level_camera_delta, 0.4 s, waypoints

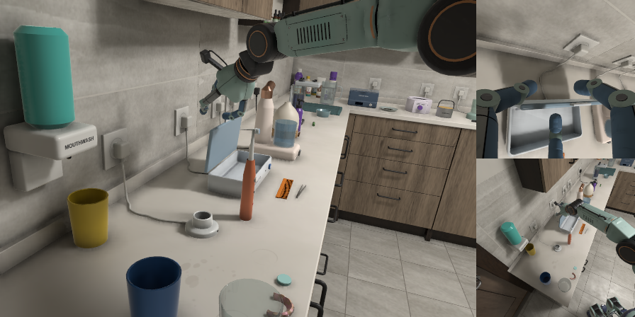R -45 174 878, -44 66 60, 70 -17 70, 53, tips 0 -35 147, 30 17 147, -30 17 147. Camera 1240, 2 33 94, 100 -7 0

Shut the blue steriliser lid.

R512550530498501502499i500500500m500500500
